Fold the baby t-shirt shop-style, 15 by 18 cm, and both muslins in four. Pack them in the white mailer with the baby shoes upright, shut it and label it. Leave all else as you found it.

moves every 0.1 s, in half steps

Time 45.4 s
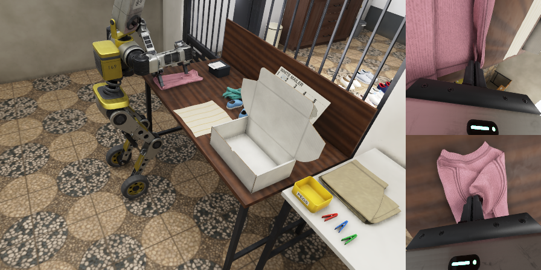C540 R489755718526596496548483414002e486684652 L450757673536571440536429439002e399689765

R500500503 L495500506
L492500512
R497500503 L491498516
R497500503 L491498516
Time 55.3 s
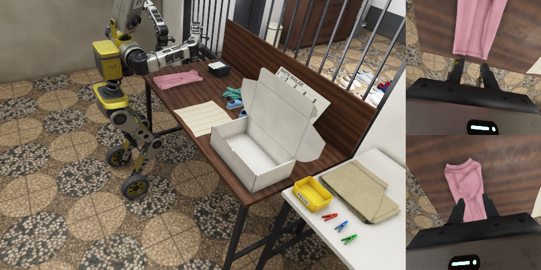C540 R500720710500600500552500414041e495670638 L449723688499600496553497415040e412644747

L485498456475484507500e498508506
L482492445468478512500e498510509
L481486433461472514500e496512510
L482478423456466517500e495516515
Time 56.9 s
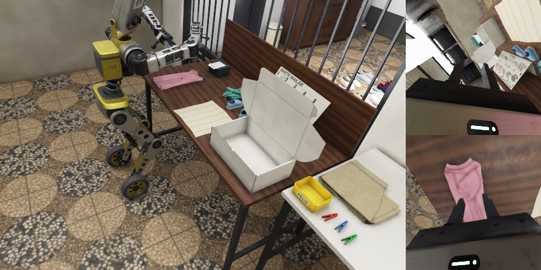C540 R500720710500600500552500414041e495670638 L469682652548519414564559549040e404660760

L569530589450424576500e483536520
L549556596456426578500e481534518
L527576594460428579500e483526514
L504590590466430579500e484524513
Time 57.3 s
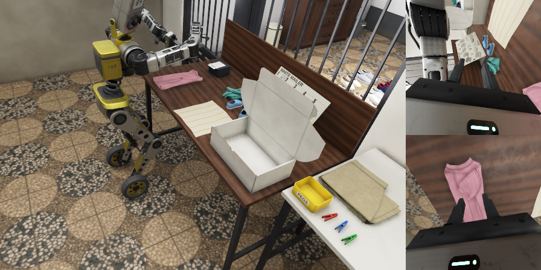C540 R500720710500600500552500414041e495670638 L482693674578534447481593531040e400667763

L479596585470434577500e482522511
L454598577474438576500e481520510
L438594565481444574500e484518510
L424586554487450570500e486514507
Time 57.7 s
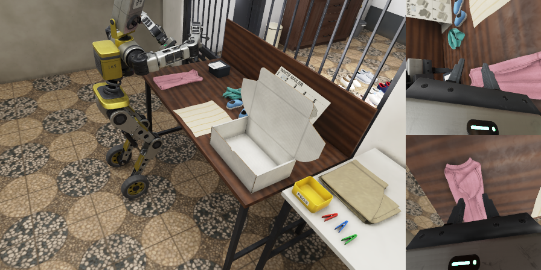C540 R500720710500600500552500414041e495670638 L475711690570564470432573495040e396672766

L414576544492456564500e486516507
L410562536494462559500e485512505
L413548530495468554500e487510502
L417538523499472550500e492510503
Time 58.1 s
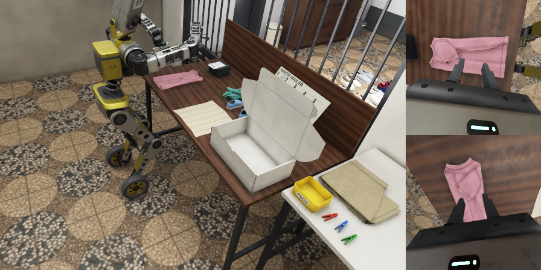C540 R500720710500600500552500414041e495670638 L457727699541590483412533465040e392675767

L426526518500478543500e492508503
L437518514501484535500e493506502
L450510509502488528500e495504503
L464506505501492520500e500506500
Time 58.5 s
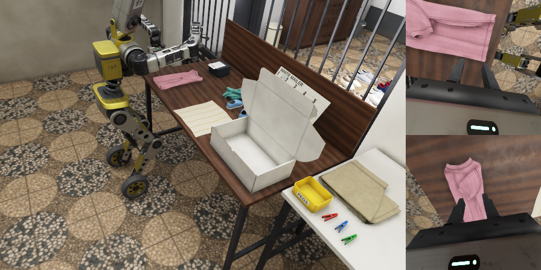C540 R500720710500600500552500414041e495671638 L440732703512598487413504450040e390677768

L478504504501496511500
L490502502500498506500
L497502500
hold
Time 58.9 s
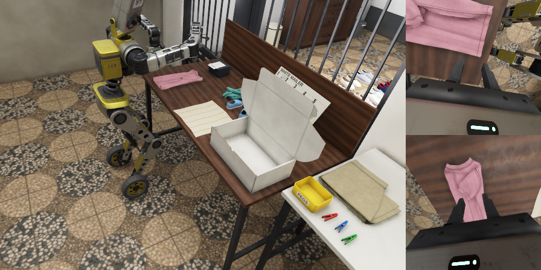C540 R500720710500600500552500414041e495670638 L437733703507599488414499448040e390677768

hold
R485510490501486498500 L501508498
R471522478503470500500 L501514498
R464528474503466500500 L501516496
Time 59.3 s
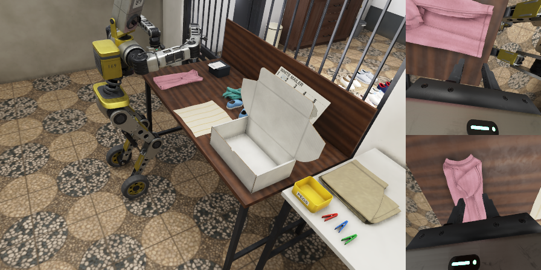C540 R497723708500600501561501420041e497671635 L437734703507599488414500449040e390678768

R464526474503466500500 L503516497
R464526474503466500500 L503518497
R466526476503466500500 L501516496
R466526476503466500500 L503516497
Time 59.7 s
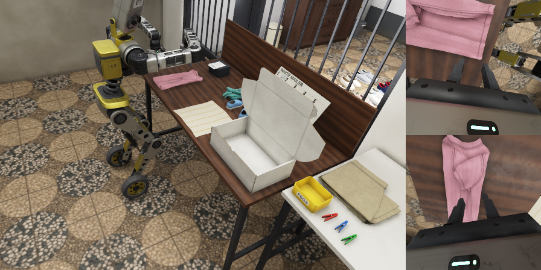C540 R489728702500600504579502439041e500674629 L437738702507599488414500449040e392680767

R464526474503466500500e508506478 L501516498
R464526474503466500500 L501516498
R464526474503466500500 L501516496
R466526476503466500500 L501516496
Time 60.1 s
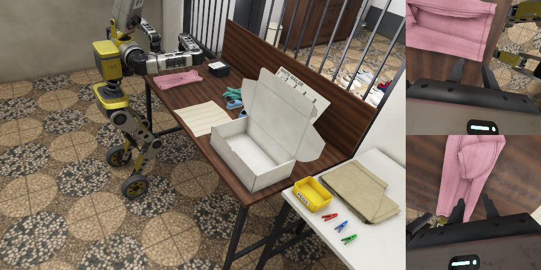C540 R481734697499600506592503462041e502677624 L438742701507599488414500449040e393683767

R466526476503466500500 L501518498
R464526474503466500500 L501518498
R464526474504466498500 L503516497
R464526474503466500500 L501516496
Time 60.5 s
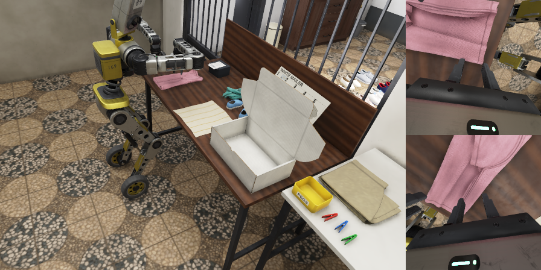C540 R473740691498600509599503487041e504680621 L438745701507599488414500449040e394685767

R464526474503466500500 L501516496e508500497
R464526474503466500500 L503516497
R464526474503466500500 L503516497
R464526474503466500500 L501518498
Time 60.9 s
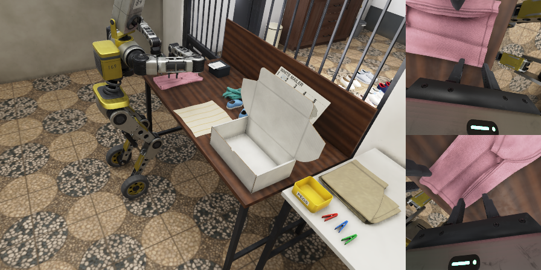C540 R466745686496599510599503510041e504683618 L439749700507599488414500449040e395686766

R464526474504468498500e502508491 L501516498
R464526474504468498500 L503516497
R466526476503466500500 L503516497
R464526474503466500500 L500516497
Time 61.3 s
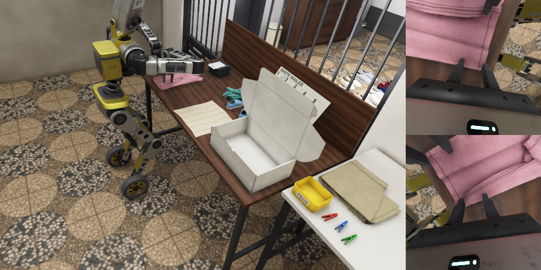C540 R458751680495599512594501535041e504686617 L439752700507599488414500449040e396688766

R467524477503468500500 L500516497
R479514484500480500500
R494504495500494500500
R500500500500500500497
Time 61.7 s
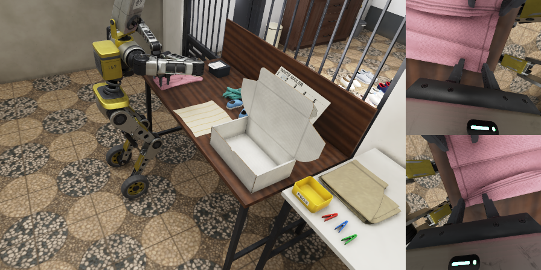C540 R453755676493599512586500552041e504688617 L439755699507599488414500449040e396689766

R500500500500500500496
hold
R500500500500500500503
hold
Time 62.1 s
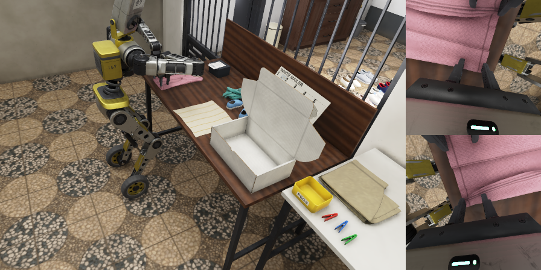C540 R453755676493599512585500552037e504688617 L439755699507599488414500449040e396689766

hold
R502506501 L503508500
R503514503 L503514500
R502518501 L503516500
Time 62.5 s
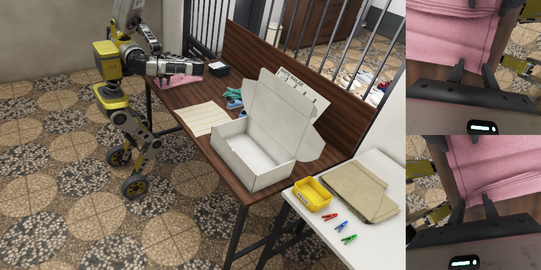C540 R453756676493599512586500552040e504689617 L439756699507599488414500449040e397690766

R502516501 L503516500
R502512501 L500514500
R500510500 L500510500
R500508500 L500510500
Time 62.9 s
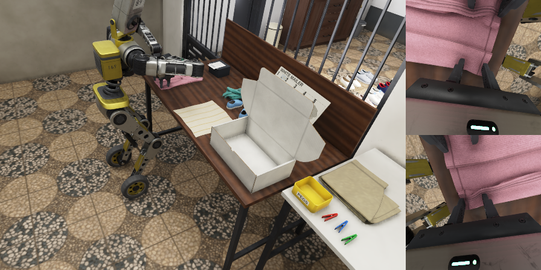C540 R453759677493599512585500552040e504691617 L440759699507599488414500449040e397691765

R500508500 L500510500
hold
hold
hold
R503504500500500500495 L502506501500500500494
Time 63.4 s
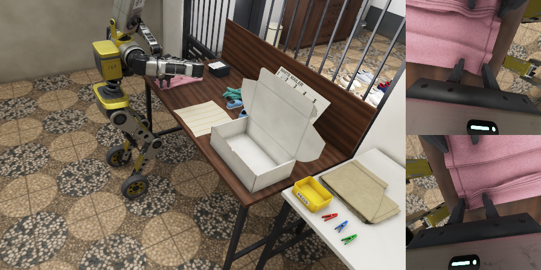C540 R453760677493599512586500552040e504691617 L440759699507599488414500449040e397692765

R504504501500500500490 L503506503500500500490
R506504502 L505506504
R506504502500502500495 L505506504500498500494
R506504502 L505506504
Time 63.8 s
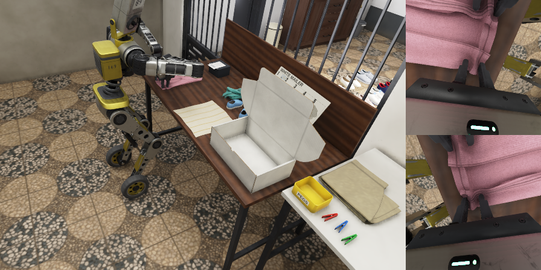C540 R454760677493599512586500552025e504691616 L440759700507599488414500448025e397692765

R506504502498500499494 L505506504500500500495
R507504504 L506506505
R507504504500500500495 L506506505500500500494
R506504502 L507506504
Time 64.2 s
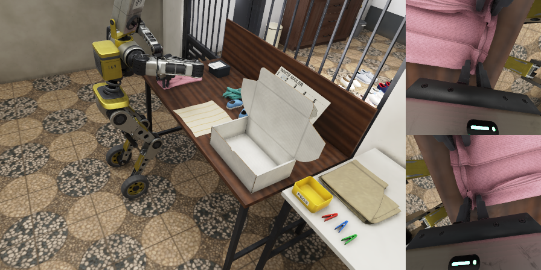C540 R455760678493599512586500552015e504691616 L441759700507599488414500449015e397692765

R506504502500500500495 L506506502502500501495
R506504502 L505506504
R506504502500500500497 L505506504500500500496
R507504504 L506506505
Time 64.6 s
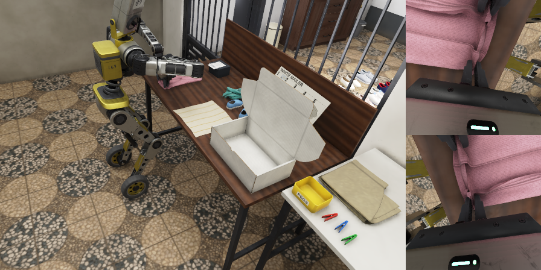C540 R456760678493599512585500552008e504691616 L442759700507599488414500449007e397691765

R507506504 L506506505
R507506501 L506506505
R507504501 L506506505
hold
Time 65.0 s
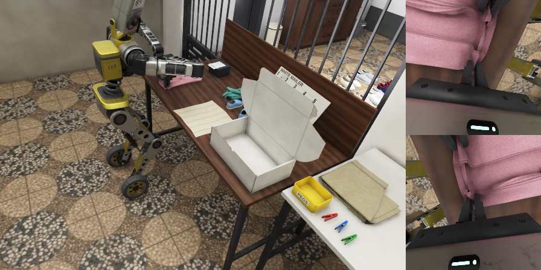C540 R457760679492599513585500552008e504691616 L443759701507599488414500449007e397691765

hold
hold
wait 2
R506484502 L505486504
R509466505 L508466507
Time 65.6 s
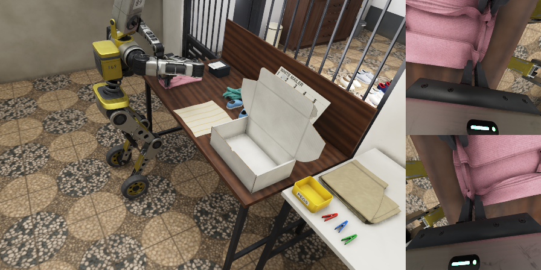C540 R457758679493599512585500552008e504690616 L443758701507599488414500449007e397691765

R510460506 L510460506
R510464506e500470503 L513464506
R515466507e501472498 L515466507
R515468507 L513468509
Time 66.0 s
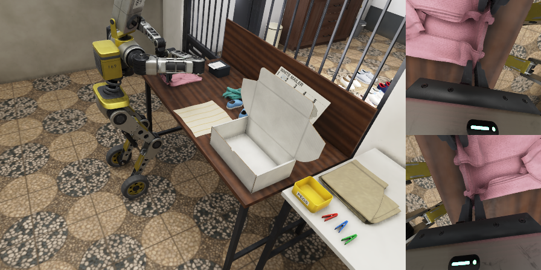C540 R460750680493599512585500552008e505684615 L446750703507599488414500449007e398686765

R518470510 L518470510
R521472513 L521472513
R524472515 L522472514
R522472514 L525472514
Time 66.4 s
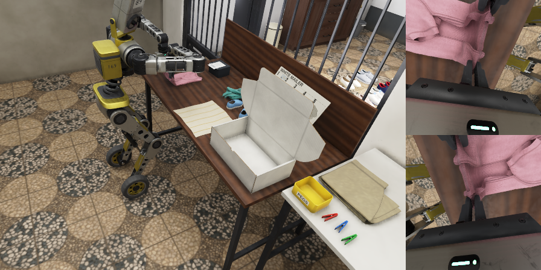C540 R465743683493599512585500552008e505681615 L451743706507599488414500449007e398683765

R524474512 L524472512
R525474514 L522474514
R527478515 L525480517
R527484518 L528486516
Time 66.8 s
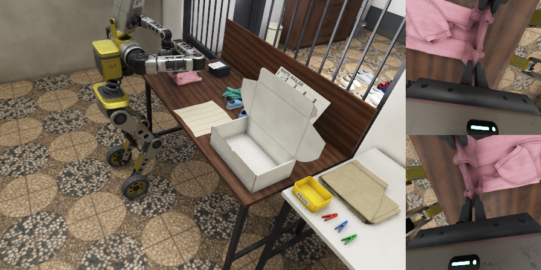C540 R470737687493599512585500552008e505678615 L456738709507599488414500449007e399680765

R528488519 L530488518
R530488518 L530488518
R529488515 L530488518
R528490516 L530488518
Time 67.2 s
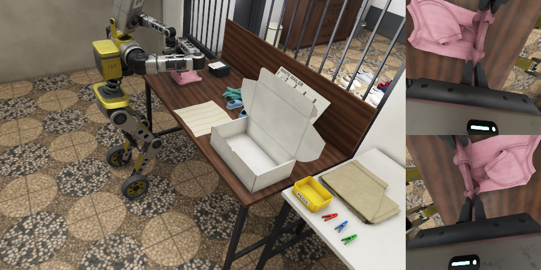C540 R477735690493599512585500552008e505678616 L463735713507599488414500449007e402679764

R530494518 L530494518e514492493
R531498519 L530500518e514494493
R530502518 L530502518
R530504518 L530502518
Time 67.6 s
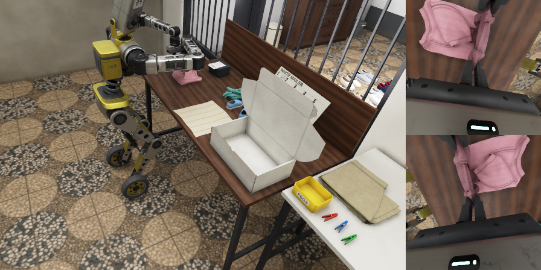C540 R483735694492599512585500552008e504678617 L469735717507599488414500449007e405679763

R530502518 L530502518
R530504518e497496513 L530504518
R533512520 L534512519
R537520521 L537520521
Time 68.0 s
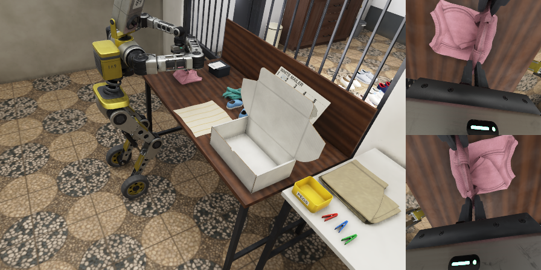C540 R489736698493599512585500552008e504678620 L476736721507599488414500449007e408680761

R537524521 L537524521
R535526520 L537526521
R531528519 L531530519
R527534515 L525532517
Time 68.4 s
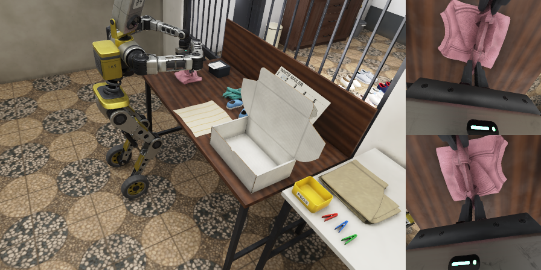C540 R497742703492599512585500552008e503682624 L484743726507599488414500449007e413683759

R524536512 L522534514
R522534514 L522534514
R518538513 L519538511e515514489
R515540507 L515540507e511514491
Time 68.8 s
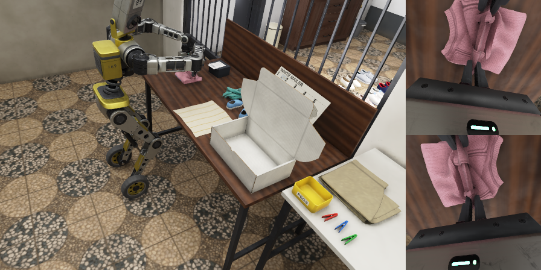C540 R502751706492599512585500552008e501687627 L488751729507599488414500449007e416687756

R507526504 L507526504e507506495
R503508503 L502510501e504502498
hold
hold
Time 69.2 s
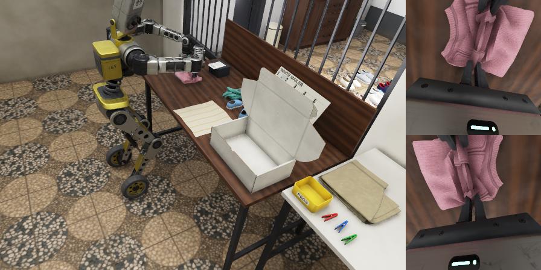C540 R503753706493599512585500552008e501689628 L489753729507599488414500449007e417688756

R497506497 L497506497
R494512495500500500505 L494510498500500500505
L494508498
R498502499500500500506 L498502499500500500506
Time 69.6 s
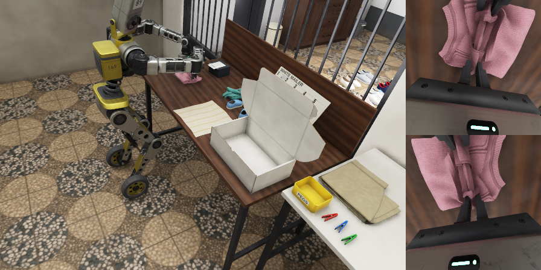C540 R502754706493599512585500552019e501689628 L488754728507599488414500449019e416688756

hold
R500500500500500500509 L500500500500500500509
hold
R502500501 L500500500
